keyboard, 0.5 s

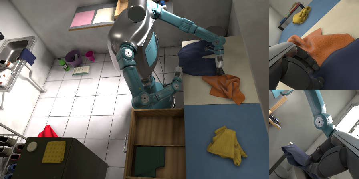R 52 1269 1039, 26 69 67, 25 -72 65, 0, tips 12 39 124, 22 47 124, 3 49 125. L 314 1284 984, -1 100 -6, 3 6 100, 17, tips 16 -33 123, 21 -64 124, 4 -67 124. Base. Camera 2121, -19 79 58, 97 24 0

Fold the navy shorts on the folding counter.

L> d1 f2 s2 x9 thumb -1 4 3 index -1 0 1 middle 0 2 1
